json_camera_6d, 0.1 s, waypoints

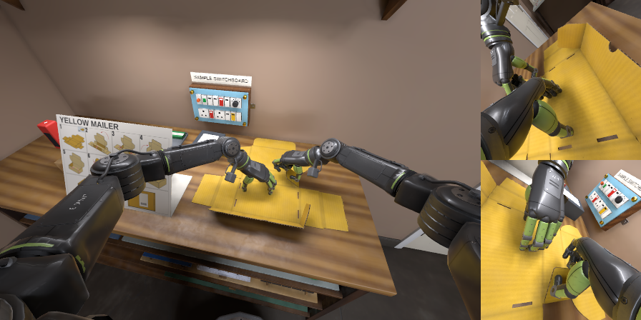R 174 60 738, -9 67 74, -80 -49 35, 24, tips 16 20 106, 16 75 108, 6 44 74, -10 40 66, -21 39 59. L 63 115 708, 0 72 70, -100 -4 5, 80, tips 12 -1 124, 21 -96 126, 4 -94 124, -12 -97 122, -28 -97 106. Base. Head 12 43. Camera 588, 0 -72 -69
{"right": {"position": [0.174, 0.060, 0.738], "rotation": [-0.597, 0.554, -0.580, -0.797, -0.493, 0.350], "gripper": 0.024, "thumb": [0.016, 0.020, 0.106], "index": [0.016, 0.075, 0.108], "middle": [0.006, 0.044, 0.074], "ring": [-0.010, 0.040, 0.066], "little": [-0.021, 0.039, 0.059]}, "left": {"position": [0.063, 0.115, 0.708], "rotation": [-0.061, 0.697, -0.715, -0.998, -0.040, 0.047], "gripper": 0.080, "thumb": [0.012, -0.001, 0.124], "index": [0.021, -0.096, 0.126], "middle": [0.004, -0.094, 0.124], "ring": [-0.012, -0.097, 0.122], "little": [-0.028, -0.097, 0.106]}, "base": [0.000, 0.000, 0.000], "head": [0.202, 0.759]}

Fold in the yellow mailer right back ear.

{"right": {"position": [0.164, 0.075, 0.752], "rotation": [-0.603, 0.552, -0.576, -0.793, -0.495, 0.355], "gripper": 0.024, "thumb": [0.016, 0.020, 0.107], "index": [0.016, 0.074, 0.107], "middle": [0.006, 0.044, 0.074], "ring": [-0.010, 0.040, 0.065], "little": [-0.021, 0.039, 0.060]}, "left": {"position": [0.058, 0.127, 0.715], "rotation": [-0.057, 0.687, -0.724, -0.998, -0.040, 0.041], "gripper": 0.082, "thumb": [0.015, 0.002, 0.124], "index": [0.021, -0.095, 0.125], "middle": [0.004, -0.096, 0.125], "ring": [-0.012, -0.097, 0.122], "little": [-0.028, -0.097, 0.106]}, "base": [0.000, 0.000, 0.000], "head": [0.202, 0.759]}
